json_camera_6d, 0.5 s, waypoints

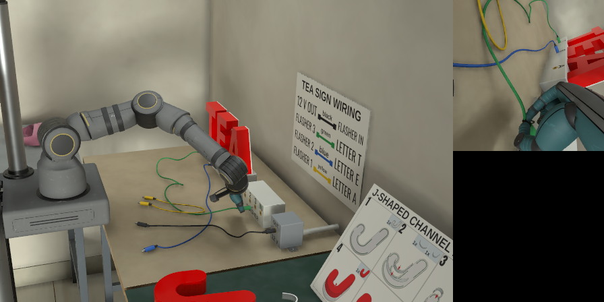R 44 178 1718, 31 86 41, -20 -37 91, 0, tips 14 30 91, 16 45 92, 5 37 56. Base. Camera 839, 2 -93 -37
{"arm": {"position": [0.044, 0.178, 1.718], "rotation": [-0.930, 0.364, -0.053, -0.197, -0.369, 0.908], "gripper": 0.000, "thumb": [0.014, 0.030, 0.091], "index": [0.016, 0.045, 0.092], "middle": [0.005, 0.037, 0.056]}, "base": [0.000, 0.000, 0.000]}

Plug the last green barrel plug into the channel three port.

{"arm": {"position": [0.062, 0.176, 1.724], "rotation": [-0.923, 0.377, -0.083, -0.231, -0.367, 0.901], "gripper": 0.000, "thumb": [0.015, 0.034, 0.089], "index": [0.017, 0.042, 0.091], "middle": [0.005, 0.037, 0.057]}, "base": [0.000, 0.000, 0.000]}
